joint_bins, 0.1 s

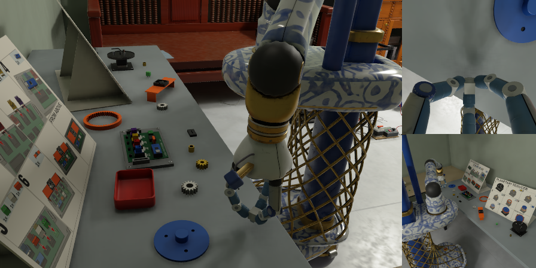R joints -88 71 -24 50 25 64 133, 192 611 35, 1 -1 -100, 41 -91 1, 15, tips 0 -15 146, 14 9 146, -13 7 146. Torso joints 504. Base. Camera 290 1082 427, 0 -89 -46, -100 -1 3

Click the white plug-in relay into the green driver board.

128 127 128 128 128 129 128 1 128 128 128 128 128 128 128 128 128 128 128 128 128
